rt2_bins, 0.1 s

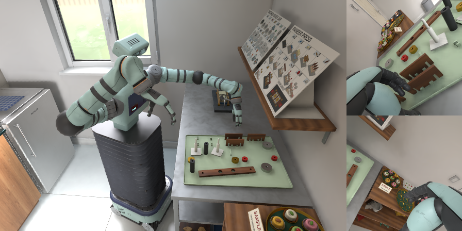R 456 -327 436, 0 0 -100, 100 0 0, 81, tips 13 -10 103, 18 89 104, 3 90 105. L 631 222 92, 0 0 -100, -59 81 0, 36, tips 13 -15 104, 20 -63 105, 5 -64 105. Base. Camera 790 -856 874, -39 72 -57, 89 45 -4

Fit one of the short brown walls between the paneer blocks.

0 128 128 128 128 128 128 0 128 128 128 128 128 128 128 128 128 129 119 127 128 128 115 141 128 128 128 128 128 128 128 128 128 128 128 128
